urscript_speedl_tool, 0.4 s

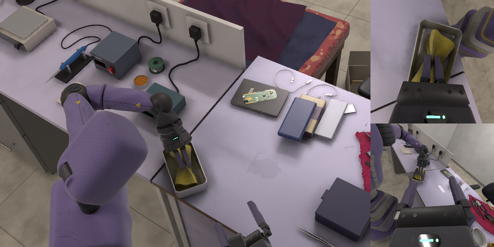R -17 860 437, -31 7 95, 85 -42 31, 68. L -151 1100 732, 24 81 -54, -91 0 -42, 7. Camera 1142, -11 78 62, 99 13 0

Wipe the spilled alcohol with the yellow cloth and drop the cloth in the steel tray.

speedl(in_tool([0.000, 0.000, 0.000, 0.00, 0.00, 0.00]), a=5) # right
rq_move(0) # right
speedl(in_tool([-0.016, 0.001, 0.022, 0.00, 0.00, 0.00]), a=5) # left
rq_move(235) # left
